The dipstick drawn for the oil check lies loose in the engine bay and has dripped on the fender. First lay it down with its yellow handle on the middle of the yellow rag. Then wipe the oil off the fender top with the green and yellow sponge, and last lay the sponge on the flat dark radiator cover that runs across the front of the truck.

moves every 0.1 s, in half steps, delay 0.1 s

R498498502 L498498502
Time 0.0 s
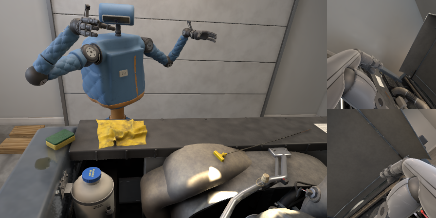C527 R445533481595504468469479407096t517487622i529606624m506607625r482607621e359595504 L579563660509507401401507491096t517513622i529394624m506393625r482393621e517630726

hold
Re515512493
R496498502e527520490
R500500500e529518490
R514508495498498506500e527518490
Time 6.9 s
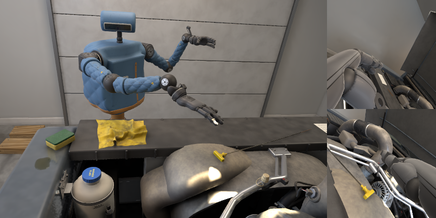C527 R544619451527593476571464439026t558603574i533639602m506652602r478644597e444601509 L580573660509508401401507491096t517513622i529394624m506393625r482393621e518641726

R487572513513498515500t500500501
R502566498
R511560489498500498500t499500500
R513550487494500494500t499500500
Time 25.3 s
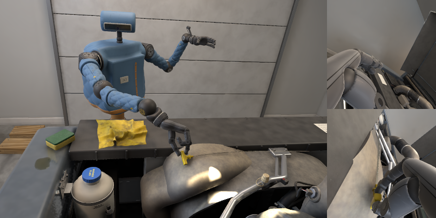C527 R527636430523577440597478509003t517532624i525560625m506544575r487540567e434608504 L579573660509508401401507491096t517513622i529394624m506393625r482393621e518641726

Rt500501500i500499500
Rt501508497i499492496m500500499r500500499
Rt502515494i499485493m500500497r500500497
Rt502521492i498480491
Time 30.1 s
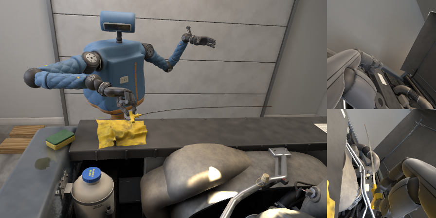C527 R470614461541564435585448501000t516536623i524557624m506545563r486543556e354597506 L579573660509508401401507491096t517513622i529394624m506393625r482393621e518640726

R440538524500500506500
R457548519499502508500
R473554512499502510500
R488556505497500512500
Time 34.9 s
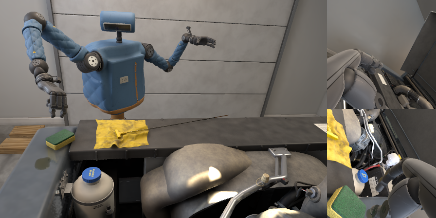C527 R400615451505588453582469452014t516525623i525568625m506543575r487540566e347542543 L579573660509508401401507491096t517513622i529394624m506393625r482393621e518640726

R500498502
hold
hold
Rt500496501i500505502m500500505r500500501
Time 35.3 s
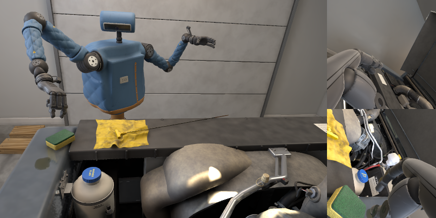C527 R400615451505588452582469452014t516525623i525568625m506543575r487540566e347542543 L579573660509508401401507491096t517513622i529394624m506393625r482393621e518640726

Rt500485502i502518503m500506523r500499514
Rt500472501i503529501m500529543r500508537
Rt501467498i503529498m500552543r497544553
Rt501475496i502522495m500553527r495561542
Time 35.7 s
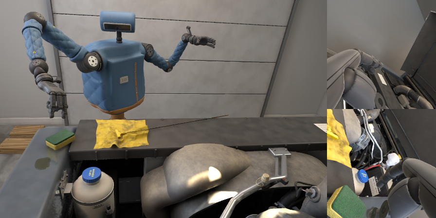C527 R400615451505588452582469452038t516512626i527585628m506548598r487539581e347542543 L579573660509508401401507491096t517513622i529394624m506393625r482393621e518640726

Ri501511497m500535510r496554519
Rm500520500r497532501
Rr499514497
hold
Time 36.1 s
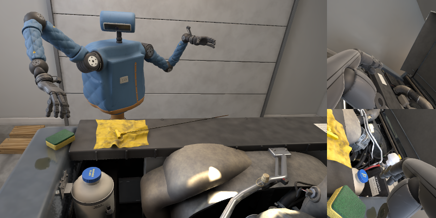C527 R400615451505588452582469452096t517488622i529605624m506604625r482602622e347542543 L579573660509508401401507491096t517513622i529394624m506393625r482393621e518640726

Rm500502500r500503499
hold
hold
hold
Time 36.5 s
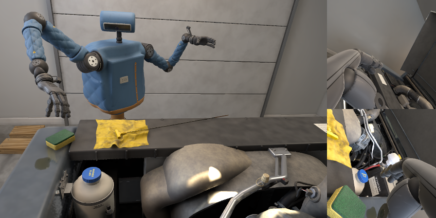C527 R400615451505588452582469452096t517487622i529606623m506607624r482607621e347542543 L579573660509508401401507491096t517513622i529394624m506393625r482393621e518640726

hold
hold
hold
hold
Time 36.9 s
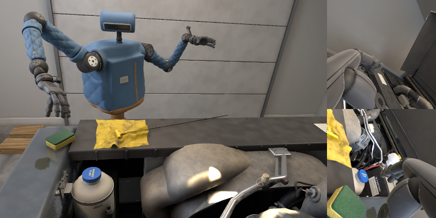C527 R400615451505588452582469452096t517487622i529606623m506607625r482607621e347542543 L579573660509508401401507491096t517513622i529394624m506393625r482393621e518640726

hold
hold
hold
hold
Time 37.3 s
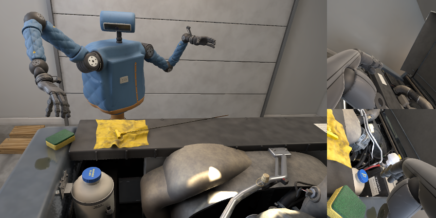C527 R400615451505588452582469452096t517487622i529606623m506607625r482607621e347542543 L579573660509508401401507491096t517513622i529394624m506393625r482393621e518640726

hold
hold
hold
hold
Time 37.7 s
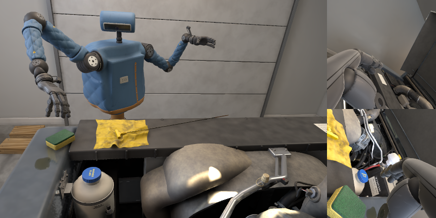C527 R400615451505588452582469452096t517487622i529606623m506607625r482607621e347542543 L579573660509508401401507491096t517513622i529394624m506393625r482393621e518640726

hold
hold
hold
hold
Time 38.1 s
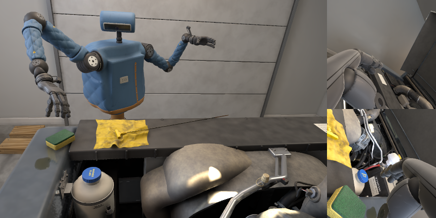C527 R400615451505588452582469452096t517487622i529606623m506607625r482607621e347542543 L579573660509508401401507491096t517513622i529394624m506393625r482393621e518640726

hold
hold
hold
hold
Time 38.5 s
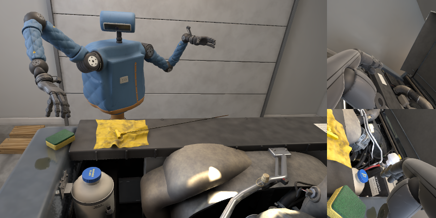C527 R400615451505588452582469452096t517487622i529606623m506607625r482607621e347542543 L579573660509508401401507491096t517513622i529394624m506393625r482393621e518640726

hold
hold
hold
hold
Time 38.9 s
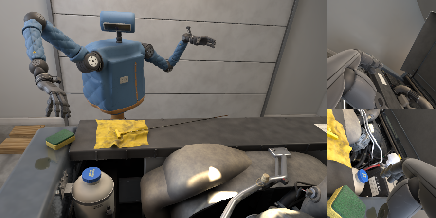C527 R400615451505588452582469452096t517487622i529606623m506607625r482607621e347542543 L579573660509508401401507491096t517513622i529394624m506393625r482393621e518640726

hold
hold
R502518494508500503500t500505501i500499500m500499500r500498500
R509540487516498507500t500511502i499494501m500493500r501493500
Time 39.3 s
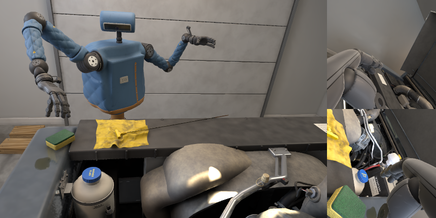C527 R400615451505588453582470452096t517487622i529606623m506607625r482607621e349541541 L579573660509508401401507491096t517513622i529394624m506393625r482393621e518640726

R514558477521498509500i499492501m500488500r501488500
R514568475521498509500i499492501r500495500
R509564483516498507500i499494500m500495500r500495500
R503552492510500505500t500505500i500498500m500501500
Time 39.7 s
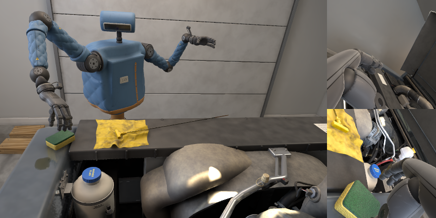C527 R403629446499595467585484450082t517498624i528597625m506596625r483598621e362541528 L580573660509508401401507491096t517513622i529394624m506393625r482393621e518640726

R500540500t500512501i500495501m500499500
R498530502t499500500i500499500
R498516502t500497500i500500499
Ri500502499
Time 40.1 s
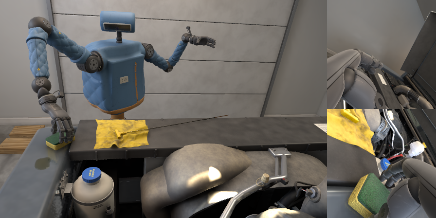C527 R404637446498595470585486449073t517505624i528593625m506596625r483596621e361545524 L579573660509508401401507491096t517513622i529394624m506393625r482393621e518640726

hold
R500496502
hold
hold
